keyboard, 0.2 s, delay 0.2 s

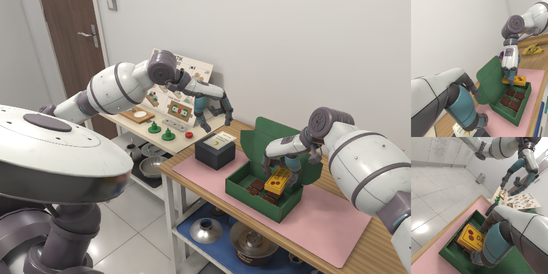R 220 622 752, 8 99 10, -82 1 57, 28, tips 22 25 153, 22 90 155, 9 55 79. L 32 512 892, 22 97 -9, -95 19 -26, 28, tips 22 -25 153, 22 -91 155, 9 -54 92. Base. Camera 750, -1 53 85, 100 1 0

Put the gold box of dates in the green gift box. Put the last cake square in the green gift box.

R> a1 f4 w2 e1 x15 L> a4 r3 w3 q1
